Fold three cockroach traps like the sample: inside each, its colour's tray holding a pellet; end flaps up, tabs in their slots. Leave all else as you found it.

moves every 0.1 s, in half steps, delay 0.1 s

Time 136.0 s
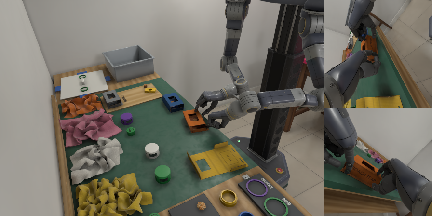C533 R537664482441580490421440487019t515524624i514572626m506544574r491541566l478539559e592642570 L549669444470593480548497412000t533422595i527389621m505460564r490463559l478462554e649625435

Ri501496500
Ri501495499 Li503508502
R499506503i501494499
hold
Ri501493499
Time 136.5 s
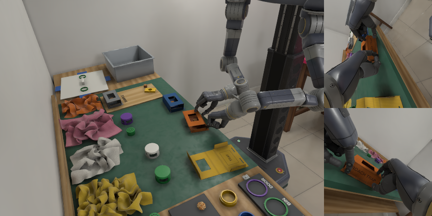C533 R537665482441580490421440487019t515524624i515572626m506544574r491541566l478539559e592642570 L549669445470593480548497413000t533422595i528390621m505460564r490463559l478462554e649625435

R502502503 Li503508503
R505500504i501492499
R506498503 Li504508503
R506498503i500493499
R509500504
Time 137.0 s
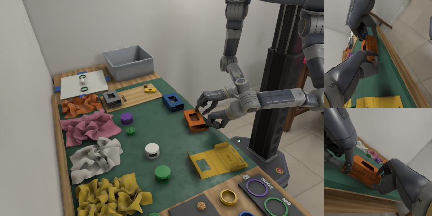C533 R538664482441580490421441487018t515524624i515570625m506544574r491541566l478539559e592642570 L548669444470593480549497413000t533422595i528390622m505460564r490463559l478462554e649625435

R509502504 Li504507502
R506502503
hold
hold
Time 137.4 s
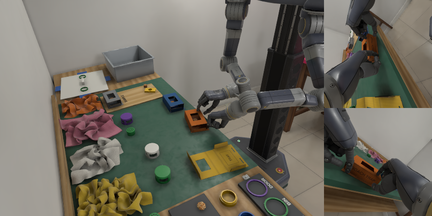C533 R540663482441580490421441487017t515524624i515568625m506544574r491541566l478539559e592642570 L548669444470593480549497413000t533422595i529390622m505460564r490463559l478462554e649625435

L500516500496500489500
R501500502 L499518498500500479500
Ri501496499 L499518498500500477500
Ri500498500 L497518499501500478500i503508502
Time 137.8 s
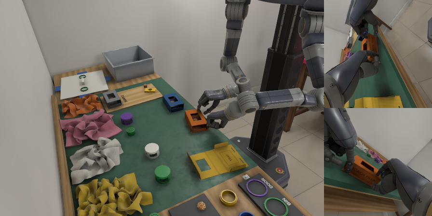C533 R540663483442581491420441487016t515524624i515567625m506544574r491541566l478539559e592642570 L548669444475595483549497413000t533422595i529390621m505460564r490463559l478462554e646624433

R501500502i500499500 L500516500498500485500
Ri499500500
R501504502i500501500 Li502508502
R501506502
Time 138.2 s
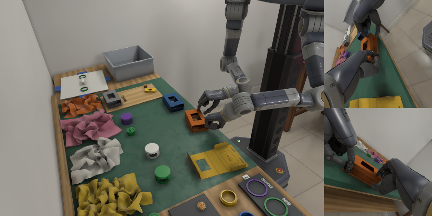C533 R540663483442581491420441487016t515524624i515566625m506544574r491541566l478539559e592642570 L548670444483598487549497413000t533422595i530390621m505460564r490463559l478462554e642622431

R501508502
R501510502i501500500 Li501508503
R501510502 Li501509503
hold
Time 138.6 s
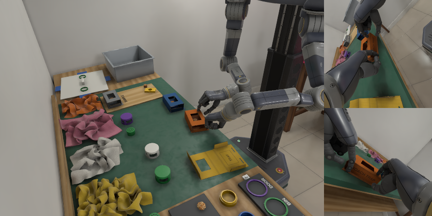C533 R540664483441580490421440487018t515524624i515569625m506544574r491541566l478539559e592642570 L548670444483598487549497413000t533422595i529390621m505460564r490463559l478462554e642622432

Ri500498500
Li502508503
Rt500496501i500502500 L501514502
R499508503 L499504505
R502506503t500496500i500503499 L496490509e491488489
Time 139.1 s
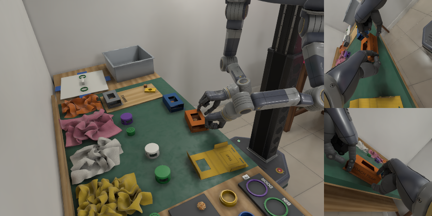C533 R541664483441580490421440487020t515522624i515572625m506544574r491541566l478539559e592642570 L548669444483598487549497413000t533422595i529391622m505460564r490463559l478462554e642622431

R504498502 L498478508e492484486
R506488503 L501464506i500502500
R509468504 L507450505i498495498
R509450504499500498500t500503500i500498501 L510444506498498501500i498493498
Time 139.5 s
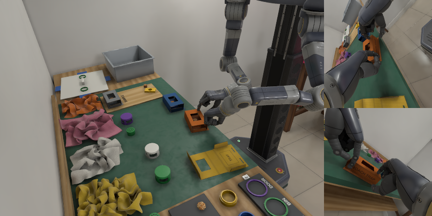C533 R541663483442581491420441487024t515520624i515574625m506544574r491541566l478539559e592642570 L547664445485598484548493413000t533422595i531398624m505460564r490463559l478462554e641619429

R501438506501500490500i500497501 L503456512496486505500
R488438514503500482500 L491472517493474509500i499497499
R457456541504502472500t500505499i500496499m500500499 L492486514497480506500
R429476569506500466500t500499500i500499500m499500500 L497494506
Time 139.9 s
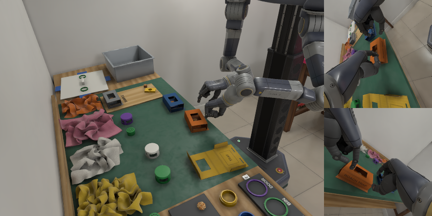C533 R540651485450586492415450486020t515522624i515572626m506544574r491541566l479539559e592642569 L547655447483596479559493419000t533422595i529391622m505460564r490463559l478462554e643619429

R419488583506494466500t500499500
R418494585507490468500
R420498584508484470500
R419500583507476473500m501500500
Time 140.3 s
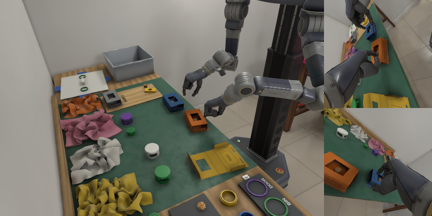C533 R523649503475597495406474480020t515522624i515571626m506544574r491541566l479539559e595642573 L547655448483596479560493420000t533422595i528390621m505460564r490463559l478462554e643620429

R419500583508474474500
R419498583509474476500
R420500582508472479500
R422500581507470484500 L501500502
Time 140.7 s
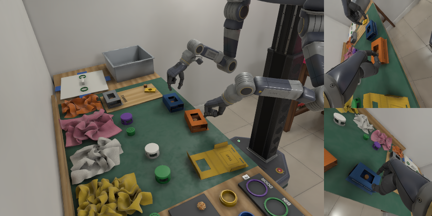C533 R506649521495600498408494461020t515522624i515571626m507544574r491541566l479539559e590641569 L547655448483596479560493420000t533422595i528390621m505460564r490463559l478462554e643620429

R423498582505466493500
R424498584502464499500
R426500583501462502500
R425500581501462502500
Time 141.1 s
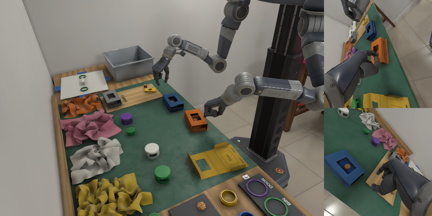C533 R489649540501600500421500439020t515522624i515571626m507544574r491541566l479539559e574638566 L547655448483596479560493420000t533422595i528390621m505460564r490463559l478462554e643620429

R423500582500462500500
R423500582500462500500
R426504583501464502500
R432514577501464502500
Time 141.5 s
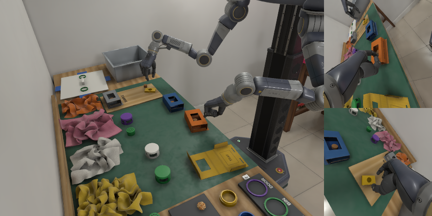C533 R472649558501600500442500419020t515522624i515571626m507544574r491541566l479539559e555630570 L547655448483596479560493420000t533422595i528390621m505460564r490463559l478462554e643620430

R457534549501470502500
R484548521501476502500
R499534503
R502510499501496502500
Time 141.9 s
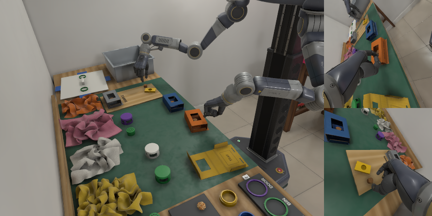C533 R463657567501600500460500408020t515522624i515571626m507544574r491541566l479539559e544620578 L547655448483596479560493420000t533422595i528390621m505460564r490463559l478462554e643620430

hold
hold
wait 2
R504498500 L503500498
R505498497
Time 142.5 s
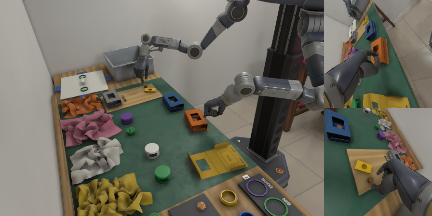C533 R463657567500600500460500408020t515522624i515571626m507544574r491541566l479539559e543620578 L547655448483596479560493420000t533422595i528390621m505460564r490463559l478462554e643620430

L504500500
hold
hold
hold
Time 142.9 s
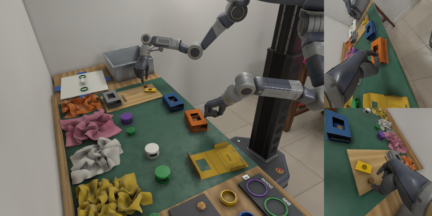C533 R464657567500600500460500408020t515522624i515571626m507544574r491541566l479539559e544620577 L547655448483596479560493420000t533422595i528390621m505460564r490463559l478462554e644620430

R503518501t500502500i500497499
R503538498t500506499i500492498m500500498r500500499l500501499
R503540498t500501500i500498500m499500500r500499500l500500501
R502528499t500504499i500496499m500500499r500500499l501500500
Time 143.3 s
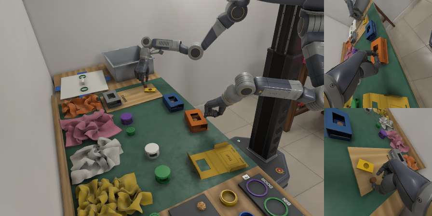C533 R464663566500600500460500408015t515525624i515567624m507544573r491541565l478539559e544621577 L547655448483596479560493420000t533422595i528390621m505460564r490463559l478462554e644620430

R503516501t500502501i500499501m500500501r500500501l501500501
R503508501i500497501m500500501
Rt500502501i500498501
Rt500504500i500495500
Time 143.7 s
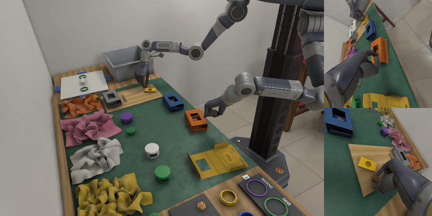C533 R464666566500600500460500408012t515527624i515565626m506543574r491541566l479539560e545621577 L547655448483596479560493420000t533422595i528390621m505460564r490463559l478462554e644620430

Rt500505500i501494500
R503494501t499503500i500496500
R504480500t500505498i501495498
R505466497t501510497i501491496m500500497r499500497l500500498
R510462485500490500500t502514495i502487495
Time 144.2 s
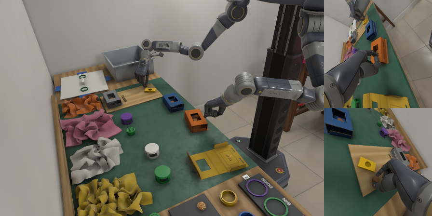C533 R464665567500600500460500408009t515529625i515563626m506543574r491541566l479539560e545621577 L547655448483596479560493420000t533422595i528390621m505460564r490463559l478462554e644620430

R517466474500480500500t502513496i502488496m500500497l501500497
R524478465500478500500m500500497r500500497l501500497
R528488460499478498500m500500497
R531494458499478498500t501512497m500500497r500500497l500500498
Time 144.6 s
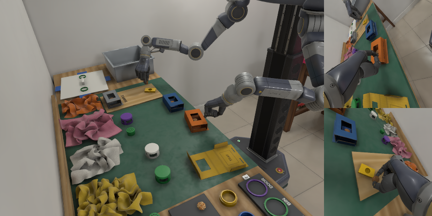C533 R467658561500600500471500404008t515530624i516562625m506544571r490540563l479539557e545621576 L547655448483596479560493420000t533422595i528390621m505460564r490463559l478462554e644620430

R528494460500478500500m500500497r500500497l500500498
R518496475500486500500
Rm500500497r500501497l500501498
hold
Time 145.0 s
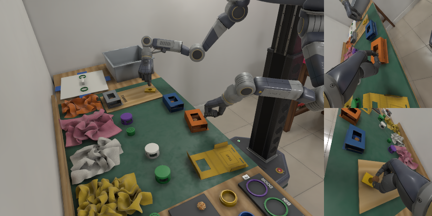C533 R472657554500600500485500401008t515530624i516562625m506544567r490540559l479539554e545622574 L547655447483596479560493420000t533422595i528390621m505460564r490463559l478462554e644620430

Rm500500497l500501498
hold
Rm500501498r500501499l500501499
R502510499
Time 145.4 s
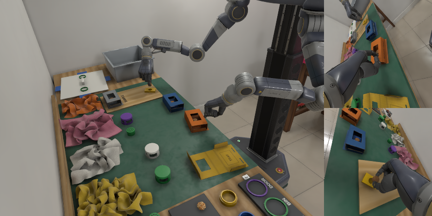C533 R472657554500600500485500401008t515530624i516562625m507544564r490541557l478541552e545622574 L547655448483596479560493420000t533422595i528390621m505460564r490463559l478462554e644620430

R502528499
R502534499r499501499l500501499
R503524501
R503514501
